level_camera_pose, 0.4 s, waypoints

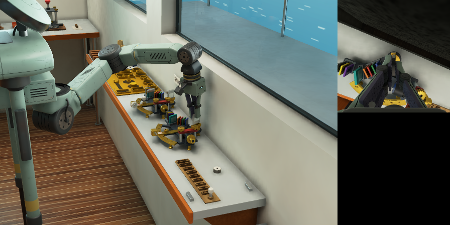R 109 680 1633, 13 98 12, 66 0 -75, 5. Base. Camera 776, 0 38 92, 100 -1 0
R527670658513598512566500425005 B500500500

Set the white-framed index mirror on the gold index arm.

R527672658513598512566500425000
